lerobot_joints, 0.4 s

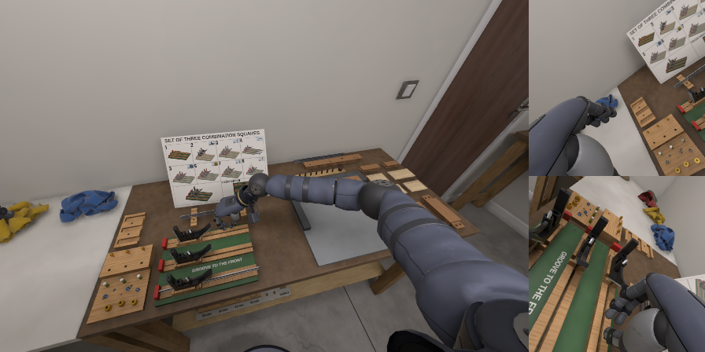R joints 66 26 -87 82 89 -42 -31, 535 16 65, 2 8 -100, 20 98 8, 9, tips 15 35 125, 24 59 126, 6 59 126, -10 40 66, -21 39 60. L joints 102 97 -67 133 91 -86 37, 371 371 389, 0 0 -100, -100 0 0, 96, tips 15 12 123, 21 -106 124, 4 -106 125, -13 -107 122, -28 -104 102. Torso joints 803. Base. Camera 131 -20 659, 72 -18 -68, -24 -97 0
{"right_j1.pos": 65.6, "right_j2.pos": 25.9, "right_j3.pos": -87.2, "right_j4.pos": 82.4, "right_j5.pos": 89.5, "right_j6.pos": -41.6, "right_j7.pos": -31.4, "right_grip.pos": 9, "right_thumb_x.pos": 14.9, "right_thumb_y.pos": 35.2, "right_thumb_z.pos": 124.5, "right_index_x.pos": 24.0, "right_index_y.pos": 58.5, "right_index_z.pos": 125.7, "right_middle_x.pos": 6.4, "right_middle_y.pos": 59.0, "right_middle_z.pos": 125.5, "right_ring_x.pos": -9.7, "right_ring_y.pos": 40.1, "right_ring_z.pos": 65.7, "right_little_x.pos": -21.2, "right_little_y.pos": 39.1, "right_little_z.pos": 59.8, "left_j1.pos": 101.6, "left_j2.pos": 97.1, "left_j3.pos": -67.3, "left_j4.pos": 133.1, "left_j5.pos": 90.5, "left_j6.pos": -86.0, "left_j7.pos": 36.7, "left_grip.pos": 100, "left_thumb_x.pos": 15.1, "left_thumb_y.pos": 12.0, "left_thumb_z.pos": 123.1, "left_index_x.pos": 21.1, "left_index_y.pos": -105.7, "left_index_z.pos": 124.2, "left_middle_x.pos": 4.0, "left_middle_y.pos": -106.2, "left_middle_z.pos": 125.3, "left_ring_x.pos": -12.5, "left_ring_y.pos": -106.9, "left_ring_z.pos": 121.5, "left_little_x.pos": -28.1, "left_little_y.pos": -104.4, "left_little_z.pos": 102.2, "t1.pos": 803.2, "forward.pos": 0.0, "left.pos": 0.0, "turn_left.pos": 0.0}

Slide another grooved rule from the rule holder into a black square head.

{"right_j1.pos": 64.8, "right_j2.pos": 23.1, "right_j3.pos": -87.5, "right_j4.pos": 84.0, "right_j5.pos": 53.1, "right_j6.pos": -39.8, "right_j7.pos": 21.8, "right_grip.pos": 9, "right_thumb_x.pos": 15.0, "right_thumb_y.pos": 35.9, "right_thumb_z.pos": 124.2, "right_index_x.pos": 24.0, "right_index_y.pos": 58.2, "right_index_z.pos": 125.2, "right_middle_x.pos": 6.3, "right_middle_y.pos": 58.5, "right_middle_z.pos": 125.1, "right_ring_x.pos": -9.7, "right_ring_y.pos": 40.4, "right_ring_z.pos": 65.2, "right_little_x.pos": -21.0, "right_little_y.pos": 39.1, "right_little_z.pos": 59.9, "left_j1.pos": 101.6, "left_j2.pos": 97.1, "left_j3.pos": -67.3, "left_j4.pos": 133.1, "left_j5.pos": 90.5, "left_j6.pos": -86.0, "left_j7.pos": 36.7, "left_grip.pos": 100, "left_thumb_x.pos": 15.1, "left_thumb_y.pos": 12.0, "left_thumb_z.pos": 123.1, "left_index_x.pos": 21.1, "left_index_y.pos": -105.7, "left_index_z.pos": 124.2, "left_middle_x.pos": 4.0, "left_middle_y.pos": -106.2, "left_middle_z.pos": 125.3, "left_ring_x.pos": -12.5, "left_ring_y.pos": -106.9, "left_ring_z.pos": 121.5, "left_little_x.pos": -28.1, "left_little_y.pos": -104.4, "left_little_z.pos": 102.2, "t1.pos": 803.1, "forward.pos": 0.0, "left.pos": 0.0, "turn_left.pos": 0.0}
